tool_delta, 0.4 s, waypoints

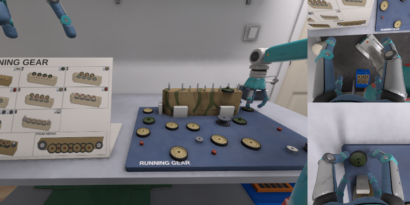R 465 224 574, 1 100 0, -70 1 -71, 62, tips 0 -38 123, 38 0 123, 0 38 123, -38 0 123. L -193 -36 190, 0 100 0, 73 0 68, 126, tips 0 73 123, 73 0 123, 0 -73 123, -73 0 123. Base. Head -43 21. Camera 1076, 0 36 93, 100 0 0

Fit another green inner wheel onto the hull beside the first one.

R502499528500500500499t500500500i500500500m500500500r500500500 L500500500 B500500500
